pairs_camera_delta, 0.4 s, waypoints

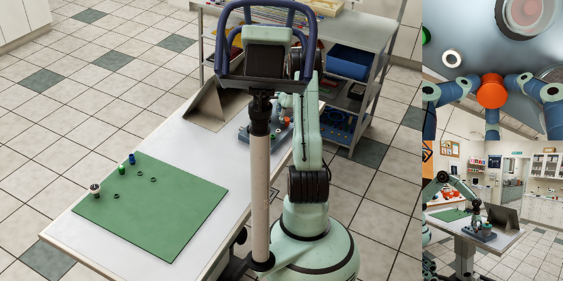R 319 -91 1901, -1 75 66, 50 -57 66, 34, tips 0 -25 146, 20 12 147, -23 13 146. Base. Camera 1225, 0 -76 -64

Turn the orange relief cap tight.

position x=+2 y=+3 z=+1 rotation rx=+7.5 ry=-29.5 rz=-14.3 grip=+5 thumb thumb_x=+0 thumb_y=-3 thumb_z=+0 index index_x=+4 index_y=+2 index_z=+0 middle middle_x=+0 middle_y=+1 middle_z=+0 | base forward=+0 left=+0 turn_left=+0.0
